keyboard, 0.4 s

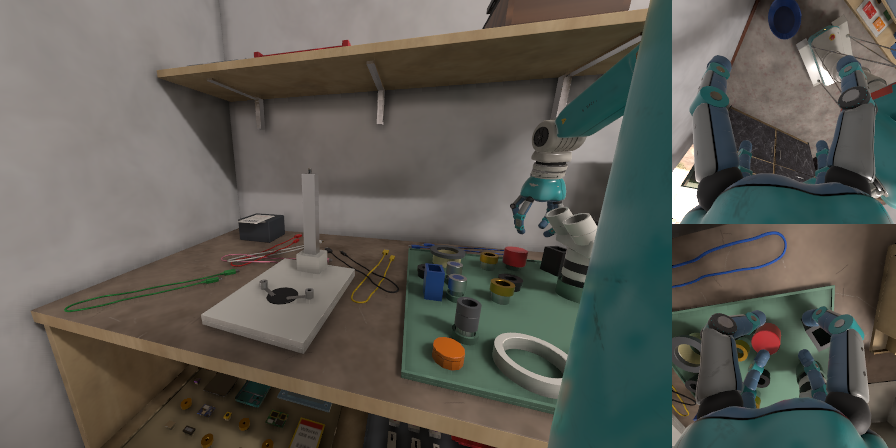R 489 159 593, 6 99 16, 33 13 -93, 56, tips 0 -35 123, 35 0 123, 0 34 123, -35 0 123. L -423 -129 -126, 3 100 -3, 43 2 90, 126, tips 0 73 123, 73 0 123, 0 -73 123, -73 0 123. Base. Head -49 14. Camera 269, 0 25 97, 100 0 0

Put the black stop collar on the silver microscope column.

R> d41 f13 s32 k7 e9 j3
